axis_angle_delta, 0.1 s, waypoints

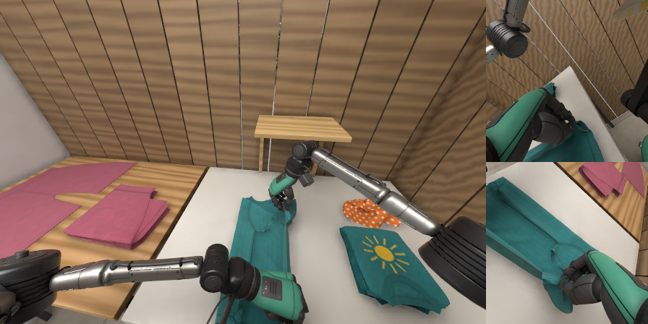R 546 -70 902, -1 -36 -93, 1 93 -36, 0, tips 19 47 122, 22 59 126, 4 51 124, -12 48 122, -27 50 109. L 262 -70 855, -1 -34 -94, 3 94 -34, 0, tips 15 -40 124, 21 -52 126, 2 -47 125, -13 -47 122, -28 -49 109. Base. Camera 136 14 1341, 83 13 -54, 15 -99 -2

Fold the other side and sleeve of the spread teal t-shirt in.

right position: 0.1 6.1 -2.0; rotation: -0.66 -0.10 0.75 23.8; thumb: 0.1 2.7 -1.7; index: -0.2 -2.4 -1.1; middle: 0.0 -0.7 -0.5; ring: 0.0 0.1 0.0; little: 0.0 0.1 0.0
left position: -0.2 2.8 -0.8; rotation: -0.81 -0.03 0.59 18.0; thumb: 0.5 -3.7 -2.1; index: -0.2 2.4 -1.2; middle: 0.2 1.0 -0.6; ring: 0.0 -0.1 0.0; little: 0.0 0.0 0.0
base: 0.0 0.0 0.0
